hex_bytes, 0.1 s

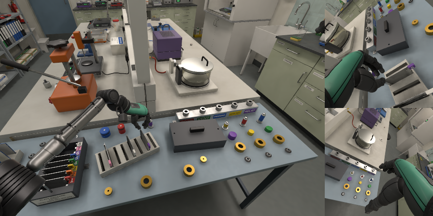R 398 101 358, 0 100 0, -4 0 100, 96, tips 15 -12 123, 21 106 124, 4 106 125, -13 107 122, -28 104 102. L -93 518 469, 0 100 1, -88 0 -48, 9, tips 15 -35 124, 24 -59 126, 6 -59 125, -10 -40 66, -22 -39 60. Base. Head -2 41. Camera 648, 0 66 75, 100 0 0

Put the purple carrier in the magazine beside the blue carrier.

8008008008008008000008008008008008008008008008008008008008008008007FC7FD80E800800800E66800800800800800800800800800800800800800800800800800800800800
